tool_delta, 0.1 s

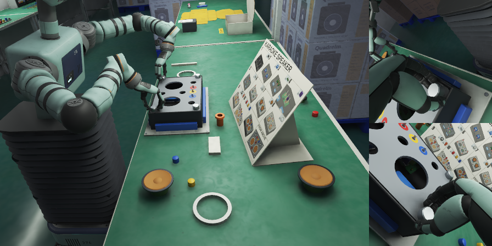R -166 515 922, -1 100 0, 100 1 1, 27, tips 13 19 105, 18 58 106, 3 59 106. L -149 515 1199, 0 100 1, 42 -1 91, 26, tips 13 -20 104, 18 -59 105, 3 -59 106. Base. Camera 612, -5 54 84, 100 9 0

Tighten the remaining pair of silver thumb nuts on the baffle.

R499499499499500445506t500497500i500504500m500504500 L500499499500500446505t500502500i499497500m500497500 B500500500
